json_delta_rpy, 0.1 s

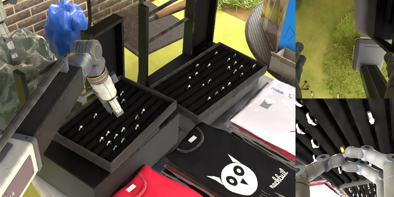R 694 123 222, 28 -9 -95, 23 97 -2, 0, tips 0 -9 129, 12 9 130, -12 2 129. L 521 412 398, 0 0 -100, 0 -100 0, 126, tips 0 75 145, 12 -74 147, -12 -74 147. Camera 23 -681 1158, 54 54 -65, 71 -70 1

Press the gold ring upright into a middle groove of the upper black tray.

{"right": {"position": {"x": 3.5, "y": 0.5, "z": -3.5}, "rotation": {"roll": -0.3, "pitch": -0.2, "yaw": 0.0}}}
